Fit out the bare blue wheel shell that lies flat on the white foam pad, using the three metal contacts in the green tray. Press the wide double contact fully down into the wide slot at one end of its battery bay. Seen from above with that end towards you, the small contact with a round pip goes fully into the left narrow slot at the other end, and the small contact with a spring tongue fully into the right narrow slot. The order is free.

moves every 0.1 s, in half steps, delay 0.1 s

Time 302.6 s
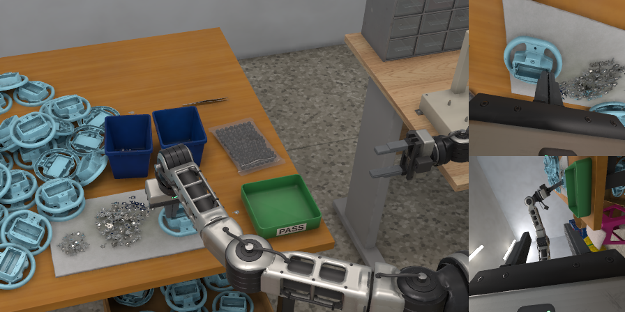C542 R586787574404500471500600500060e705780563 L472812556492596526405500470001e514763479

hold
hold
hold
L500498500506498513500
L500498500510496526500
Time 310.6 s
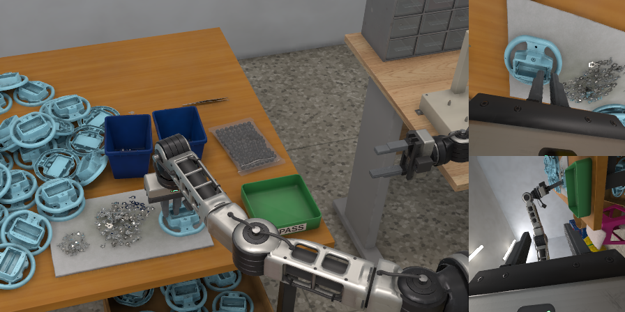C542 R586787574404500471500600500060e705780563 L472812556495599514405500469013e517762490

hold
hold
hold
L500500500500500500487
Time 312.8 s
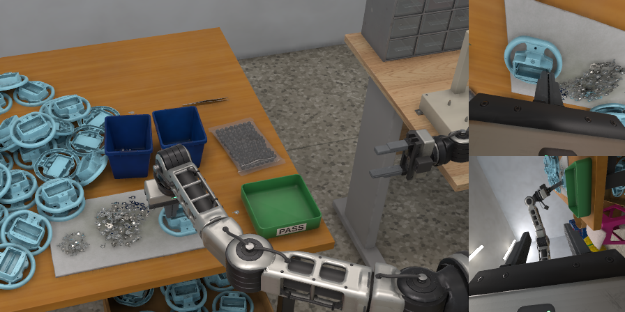C542 R586787574404500471500600500060e705780563 L473812556489596527405498469001e513763477

L503504500500498518500
L500504500504500499500
L499504498511504482500
L497502500511504480500
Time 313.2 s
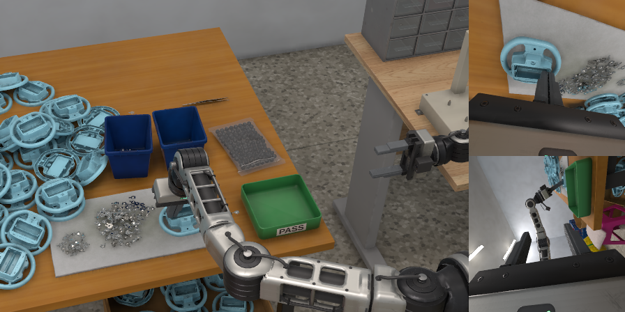C542 R586787574404500471500600500060e705780563 L473812556480594527406489467001e512764475

L496502498510504484500
L498504501505502490500
hold
L500504500
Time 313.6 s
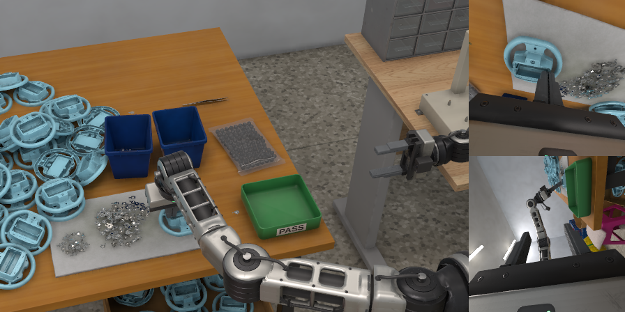C542 R586787574404500471500600500060e705780563 L473811556492594534405503470001e512764474

hold
hold
L500502500498498504500
L500498500496494511500
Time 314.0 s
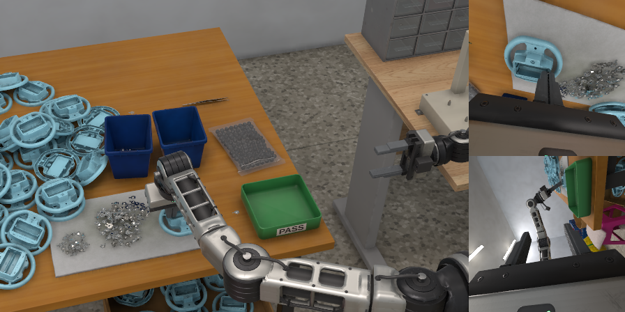C542 R586787574404500471500600500060e705780563 L473812556492594534405503469001e512764474

L501498502496494517500e496490493
L501498502495494518500
L501498502493496519500
L500498500496496517500
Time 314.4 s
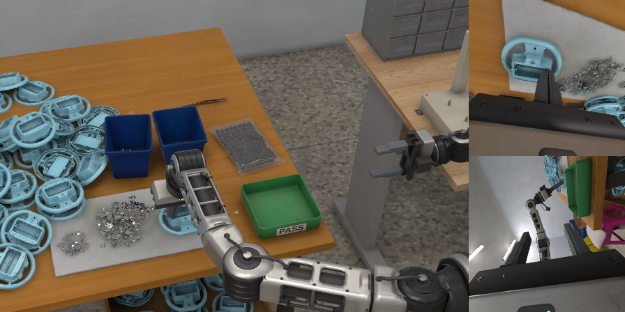C542 R586787574404500471500600500060e705780563 L473811556479593529407490465001e512763473

L500500500503500497500
L497500497509506477500
L496500498511508467500
L497500500511506470500
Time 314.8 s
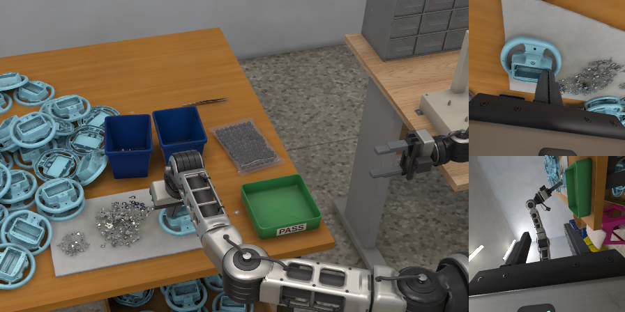C542 R586787574404500471500600500060e705780563 L473811555485594532406497467001e512763473

L501502502502502493500
L501500502491496521500
L504500502489492533500
L503500500489492530500
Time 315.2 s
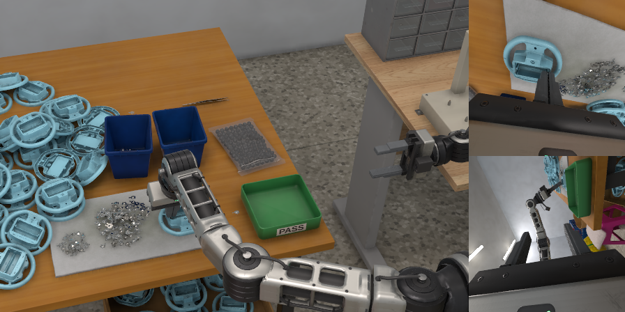C542 R586787574404500471500600500060e705780563 L473811556481593530406492466001e512763473

L500500500498498507500
L497500500507506481500
L495500497511508467500
L499500498511508470500
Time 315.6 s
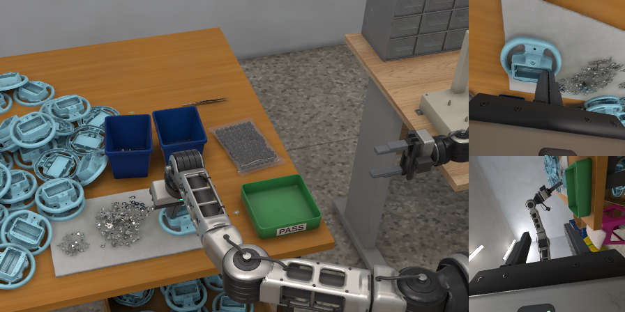C542 R586787574404500471500600500060e705780563 L472811555485594532406496467001e512763473

L501500502504502489500
L501500502498498510500
L501500502496498514500
hold
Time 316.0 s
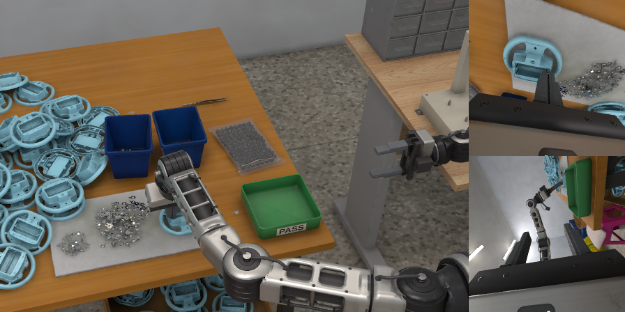C542 R586787574404500471500600500060e705780563 L473811556490594533405501468001e512764474

hold
hold
L500502500
L500504500500500500512
hold
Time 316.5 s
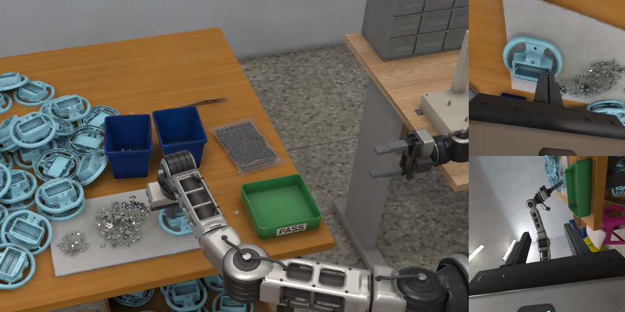C542 R586787574404500471500600500060e705780563 L473811556488594533405500468001e512764474

hold
hold
hold
L500498500
L500498500497500500500
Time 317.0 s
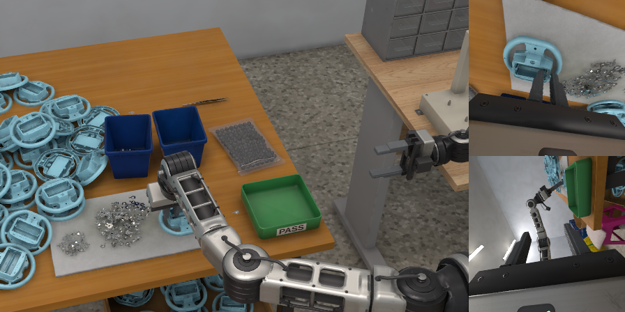C542 R586787574404500471500600500060e705780563 L473812556489594533405500468013e512764474

L500500497489500496500
Re500500500 L502502496479500491500e512486550
L502502496474500491500
L503500497475502493500
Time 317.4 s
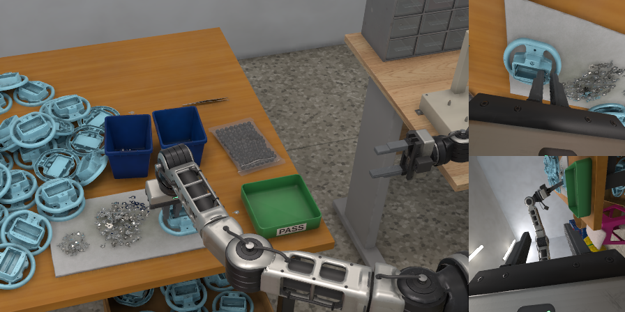C542 R586787574404500471500600500060e705780563 L473812555492597523405500468013e513763479

L503502497483502496500
L500500500493500498500
L499500498
L500500500500500500495
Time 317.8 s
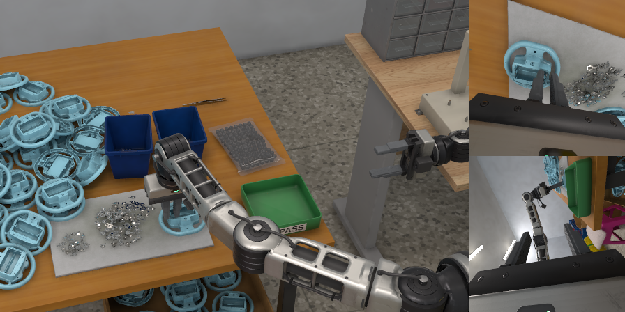C542 R586787574404500471500600500060e705780563 L473812555496599513405500469013e517761488

hold
hold
hold
hold
hold
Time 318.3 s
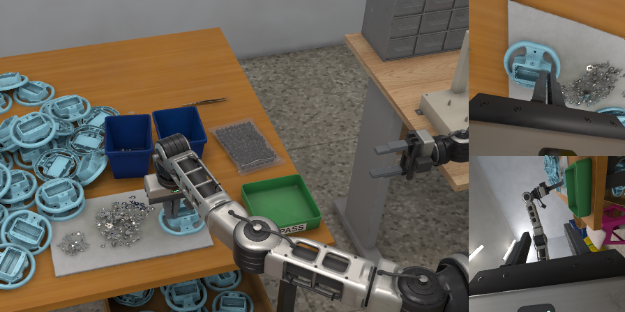C542 R586787574404500471500600500060e705780563 L473812555495599513405500469005e517761488

L500500500500500500508
L500498500501500502500
L498498504512500508500
L498498510524502516500
L498498510530502519500
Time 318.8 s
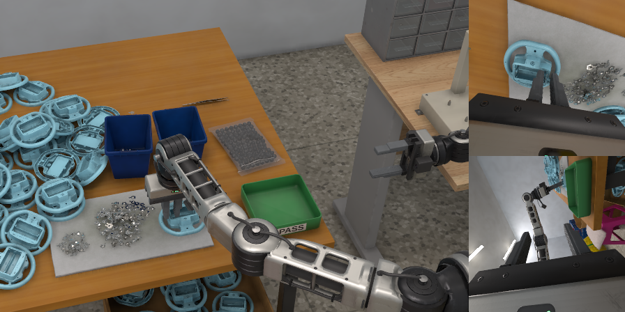C542 R586787574404500471500600500060e705780563 L473811555493598517405498469013e516761485

L498496513530502519500
L496498511530502519500
L498498510529502518500
L500498506518500511500
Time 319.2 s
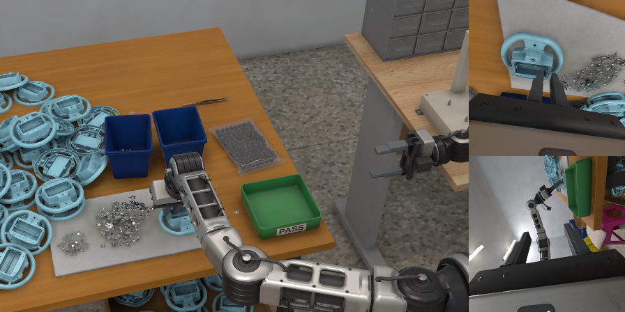C542 R586787574404500471500600500060e705780563 L472811557479590537405491469013e512764470

hold
hold
hold
L500500500500502500487
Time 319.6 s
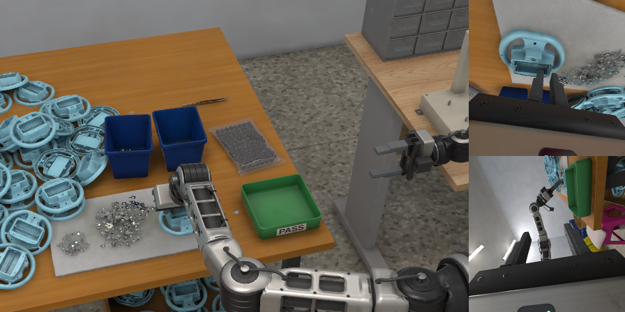C542 R586787574404500471500600500060e705780563 L472811558475586544406489468013e511764466

hold
hold
hold
hold
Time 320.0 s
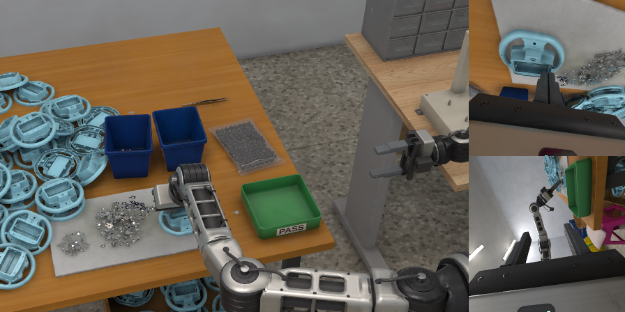C542 R586787574404500471500600500060e705780563 L472811558475586545406489469001e511764466

hold
L502502499497498505500
L503502500496500511500
L501504502497500508500
L500506500
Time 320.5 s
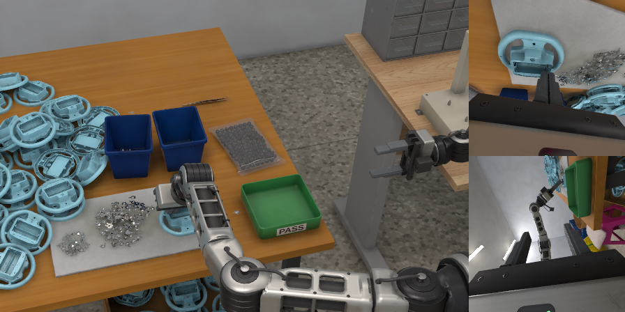C542 R586787574404500471500600500060e705780563 L472811558472586543406485469001e511764466

L500506500
L500508500
L500510500
hold
hold
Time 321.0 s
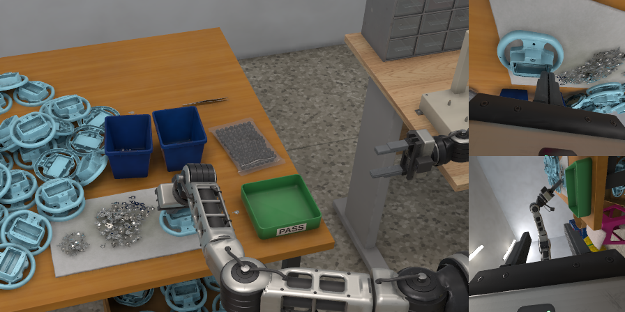C542 R586786574404500471500600500060e705780563 L472811558470585543407483469001e511764466

L500504500500500497500
L500498500500500494500
L499496498502500490500
L497494500504500486500
L497496500505500485500
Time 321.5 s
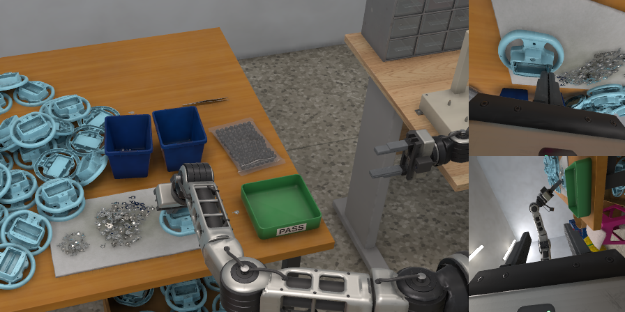C542 R586787574404500471500600500060e705780563 L472811558474586544406487469001e511764466

L498498501505500488500
hold
hold
hold
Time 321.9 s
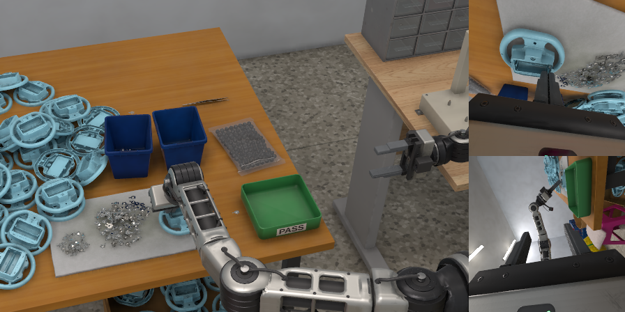C542 R586787574404500471500600500060e705780563 L472810558481587546405496468001e511764467

hold
L499500498504500489500
L497500500507500478500
L496502498509500477500
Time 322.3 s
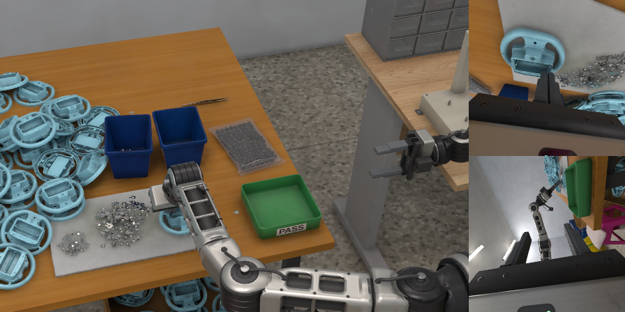C542 R586787574404500471500600500060e705780563 L472810558485587548405502468001e511765467

L499502498507500483500
L500502500500500500500
L501502502493500517500
L504500502490500528500e498488491
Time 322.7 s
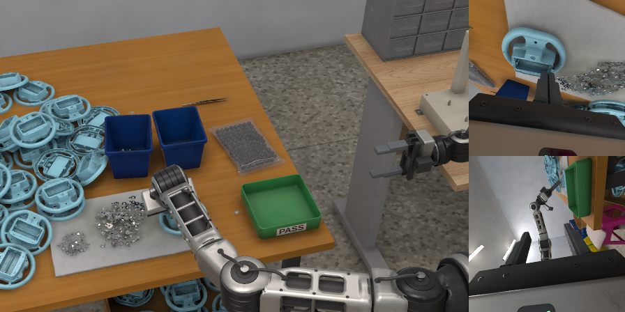C542 R586787574404500471500600500060e705780563 L471810558492586550406510468001e511765468

L503498500489500530500
L501498502496500517500
L500500500502500496500
L497502497506500479500
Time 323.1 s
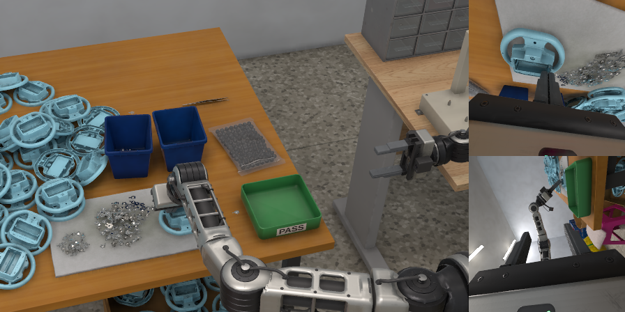C542 R586787574404500471500600500060e705780563 L472810558477586545406492468001e511764466

L496500498509500474500
L497500500507500481500
L501500502503500495500
L504500502495500512500
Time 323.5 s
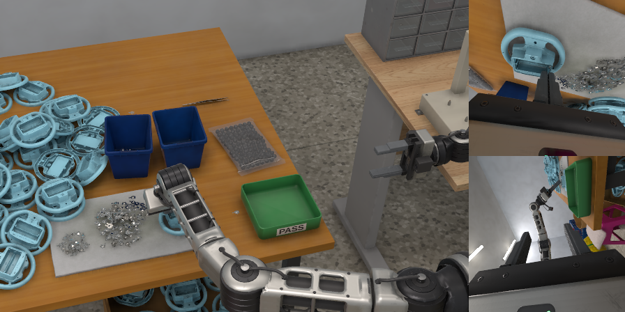C542 R586787574404500471500600500060e705780563 L471810558490586550406507468001e511764467

L503500500491500526500
L503500500493500525500
hold
L497500500502500493500
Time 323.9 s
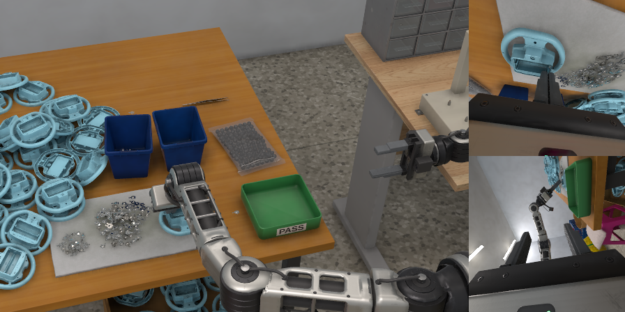C542 R586787574404500471500600500060e705780563 L472810558478586546406492468001e511764466

L497500500507500478500
L497500500509500474500
L497500500507500478500
L500500500500502500500
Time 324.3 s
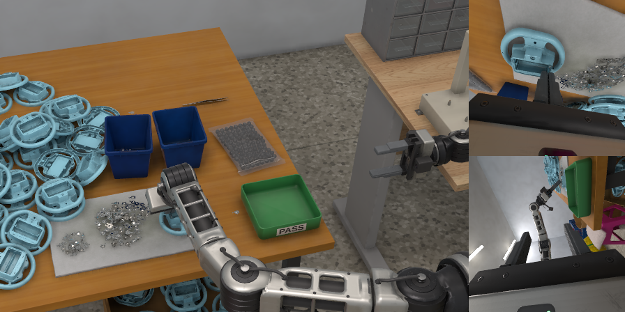C542 R586787574404500471500600500060e705780563 L471810558490586550406507468001e511765468

L503500500495500518500
L503498500495500518500
L501498502498500510500
L500500500498500504500
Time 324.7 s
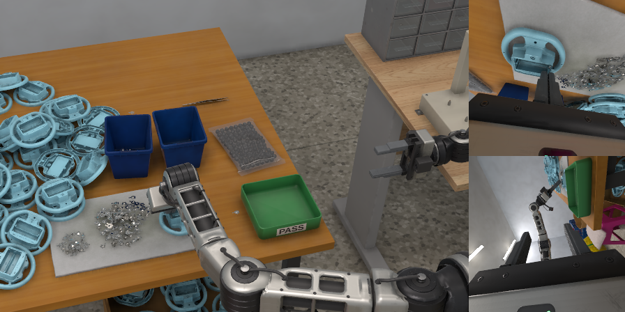C542 R586787574404500471500600500060e705780563 L472810558484586548405500468001e511764467

hold
hold
hold
L500502500
L500504500500500500512
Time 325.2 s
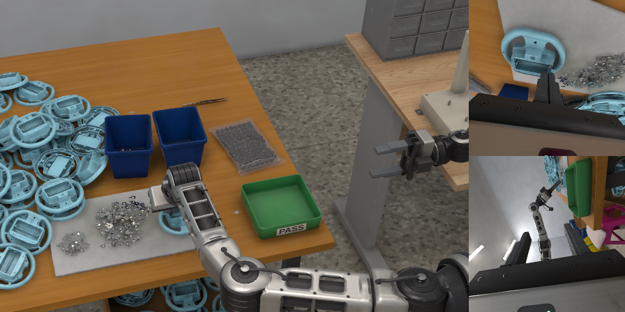C542 R586787574404500471500600500060e705780563 L472810558482586547405498468001e511764466

L500504500
hold
hold
L500500500497500500500
L500502497485500495500
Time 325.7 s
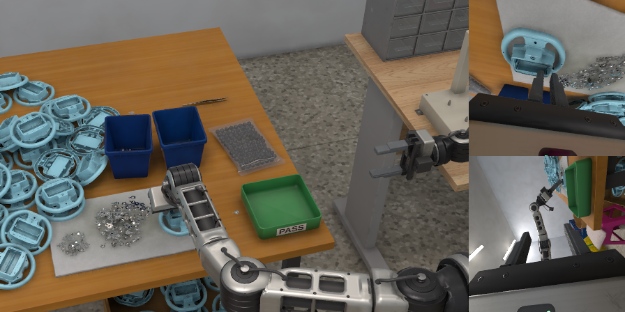C542 R586787574404500471500600500060e705780563 L472811558482586547405498468013e511764466

L500504494474500488500
L503504495468500488500
L503502495465498488500e518484575
L503504495465498488500
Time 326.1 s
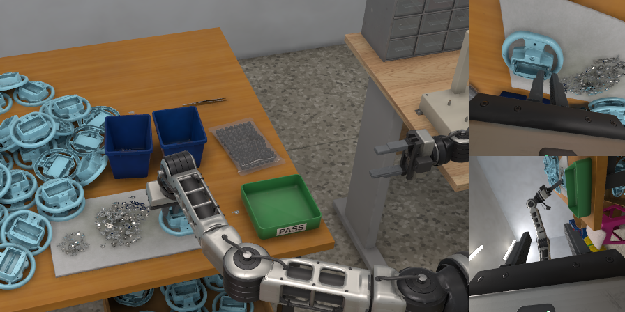C542 R586787574404500471500600500060e705780563 L472811557488594532405499469013e513763476

L503502495468500488500
L502502496481500493500
hold
hold
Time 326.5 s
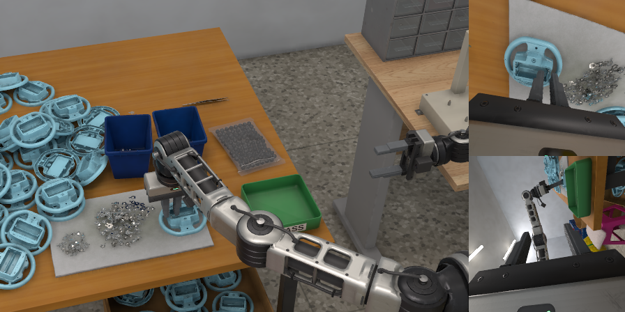C542 R586787574404500471500600500060e705780563 L473812556496599512405500468013e519761492

L500500500500500500487
hold
hold
hold
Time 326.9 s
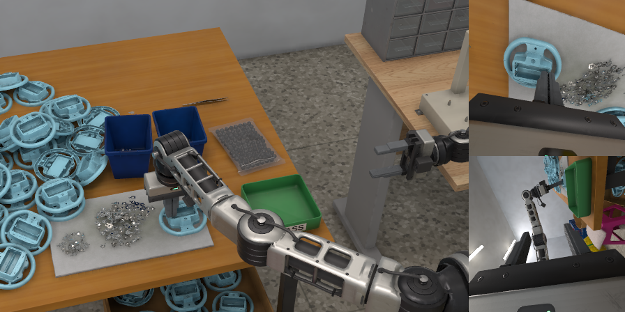C542 R586787574404500471500600500060e705780563 L473812556496599511405500468001e519761492

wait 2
L497504500504500505500
L499506498508500512500
L502506499506498522500
L503506500503498524500
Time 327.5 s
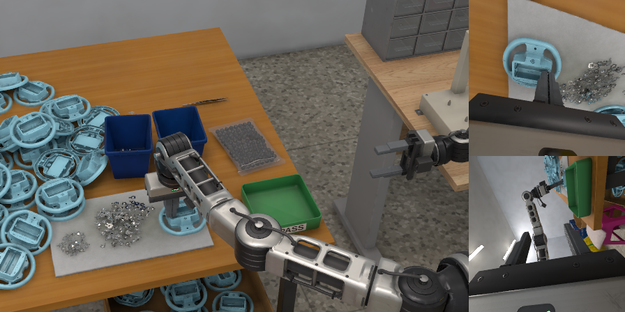C542 R586786574404500471500600500060e705780563 L473812556492599514405497468001e517761488

L502504499508500506500
L499504498514502485500
L496504498516502478500
L497506500512502484500
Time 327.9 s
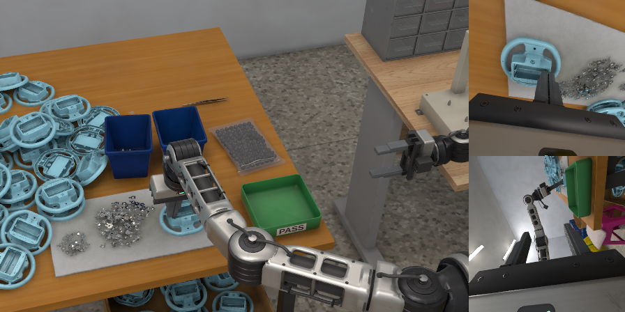C542 R586787574404500471500600500060e705780563 L473812556490597521405497468001e514762482

L497506500505500503500
L500506500498498523500
L500506500497496527500e492494475
L500506500499498520500
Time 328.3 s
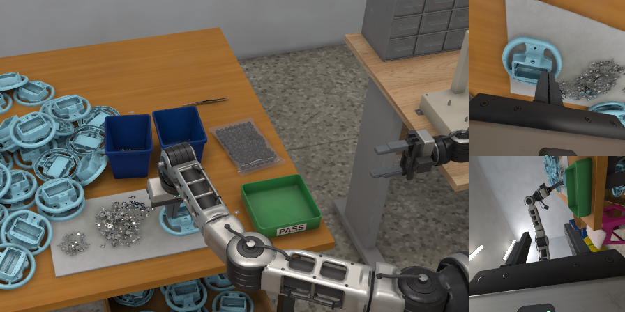C542 R586787574404500471500600500060e705780563 L473812556486596524406495467001e513762479

L500506500506500500500
L499504498511504482500
L496504498513506475500
L496504498511504480500
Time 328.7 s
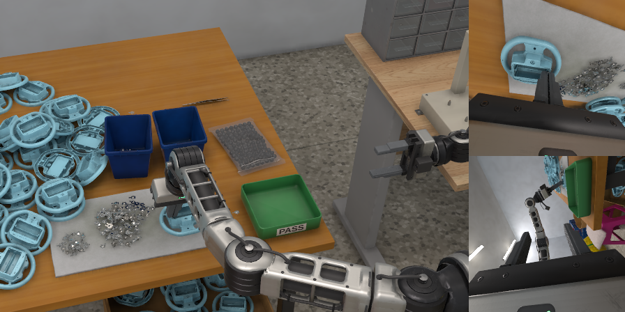C542 R586787574404500471500600500060e705780563 L473812556485595527406494467001e513762476

L497506500506502489500
hold
hold
L500502500493500504500
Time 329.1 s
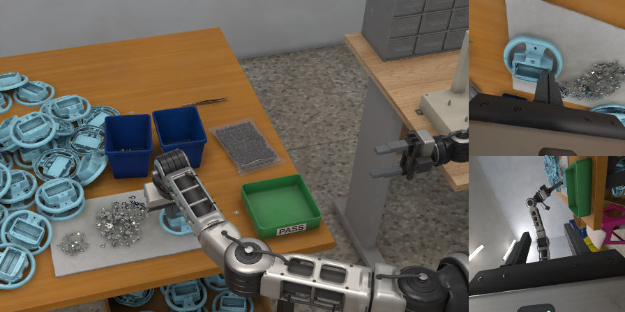C542 R586787574404500471500600500060e705780563 L473812556494594532405505469001e513763476

L500500500488498508512
L500498500
hold
hold
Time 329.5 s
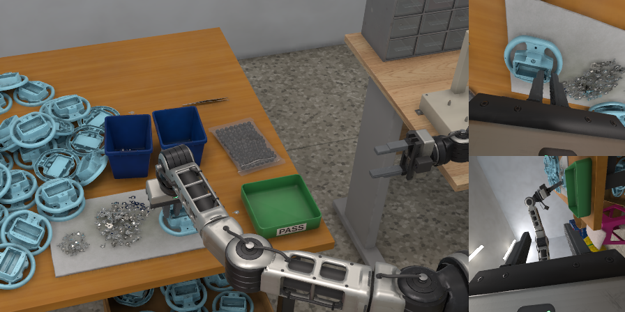C542 R586787574404500471500600500060e705780563 L473812556491596527405500468013e513762478

L498500501497500500500
L498502501489500496500
L501504502479500494500
L501504502475500493500
